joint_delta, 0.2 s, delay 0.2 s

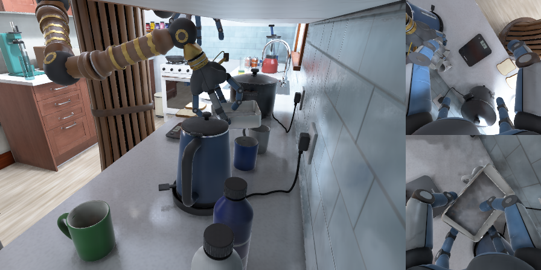R joints 4 57 -60 81 59 -80 91, 728 232 174, 10 49 -87, 88 -45 -15, 105, tips 0 -63 179, 33 0 171, 1 62 179, -62 -1 178. L joints -62 100 67 147 -101 -100 -33, 442 246 402, 23 -13 -97, -60 -80 -4, 195, tips 0 110 179, 110 0 179, 0 -110 179, -110 0 179. Torso joints 471. Camera 1360 -172 434, -81 41 -43, 45 90 1

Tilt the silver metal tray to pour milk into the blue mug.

R432513549384516593491485t501525493i500500500m491466490r530497492 L500500500500500500499500
